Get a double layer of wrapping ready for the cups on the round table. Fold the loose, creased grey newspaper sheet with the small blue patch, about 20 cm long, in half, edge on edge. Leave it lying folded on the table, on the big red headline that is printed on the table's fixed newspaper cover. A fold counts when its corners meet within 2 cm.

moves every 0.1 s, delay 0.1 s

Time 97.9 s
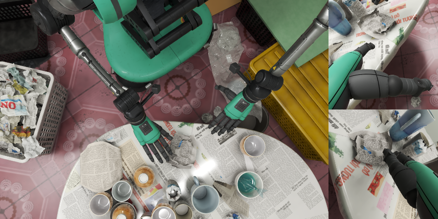C582 R489737258494599487565494424030t555604574i527643597m505654602r482645598l460623585e418675342 L557734286493598516554490583096t583492603i526359600m505349605r483357600l463383592e603622346

R500500500
R503501503502496499500 L496499494499499501500
R508503507504491497500 L488499483498499502500
R512507510506487497500 L479499472497498503500
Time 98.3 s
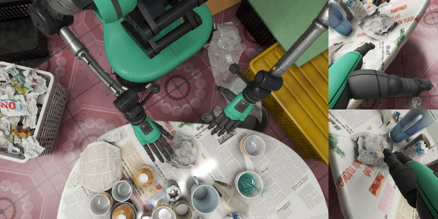C582 R491737259496599490569495428030t555604574i526643597m505654602r482645598l460623585e416674339 L555734283491599515554492584096t583492603i526359600m505349605r483357600l463383592e602624345

R514511510508486498500 L472500465496496503500
R513515508508487498500 L469502462496495503500
R508518504505491498500 L469503462496495503500
R503519501502495498500 L475504466496496502500
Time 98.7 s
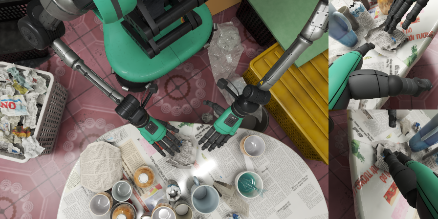C582 R496743263499600499580500440030t555604574i526643597m505654602r482645598l460623585e413672328 L543735268487599510549498587096t583492603i526359600m505349605r483357600l463383592e592630338

R501518500501498499500 L482504473
R501513500 L489504482
Rr500499500
R499505502r500499501
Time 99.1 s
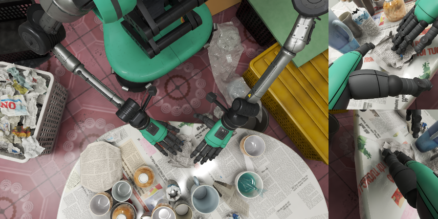C582 R497748263502600499581498441031t555604574i526645595m504655600r482646596l460623585e414673326 L538736260486599507547500588096t583492603i526359600m505349605r483357600l463383592e586635335

Rm500498502
Ri501498502r500499500
Rm500497503r500499499
Ri501498503r500499499 L499502498e500507503
